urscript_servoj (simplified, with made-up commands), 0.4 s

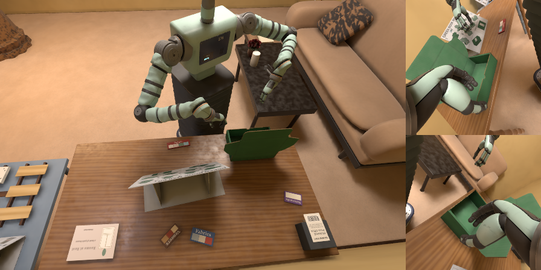R joints 21 51 -20 128 97 -91 12, 358 -173 981, 0 -1 -100, 39 92 -1, 30, tips 13 18 104, 18 60 105, 3 61 105. L joints 35 70 -43 129 92 -62 9, 357 169 978, 0 0 -100, -39 92 -1, 35, tips 13 -15 104, 18 -63 105, 4 -63 105. Torso joints 319. Base. Camera 772 -571 1769, -43 32 -84, 58 82 2
right: servoj([0.3610, 0.8916, -0.3529, 2.2339, 1.6893, -1.5886, 0.2037])
right: rq_move(162)
right: set_thumb([0.013, 0.018, 0.104])
right: set_index([0.018, 0.060, 0.105])
right: set_middle([0.003, 0.061, 0.105])
left: servoj([0.6149, 1.2153, -0.7588, 2.2493, 1.6118, -1.0908, 0.1554])
left: rq_move(145)
left: set_thumb([0.013, -0.015, 0.104])
left: set_index([0.018, -0.063, 0.105])
left: set_middle([0.004, -0.063, 0.105])
set_torso([0.319])
set_base([0.000, 0.000, 0.0000])

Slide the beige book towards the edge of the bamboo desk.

right: servoj([0.3725, 0.9193, -0.3672, 2.2380, 1.6914, -1.5575, 0.2032])
left: servoj([0.6220, 1.2197, -0.7567, 2.2558, 1.6152, -1.0934, 0.1634])
left: set_index([0.018, -0.062, 0.105])
set_torso([0.314])
set_base([0.000, 0.000, 0.0001])
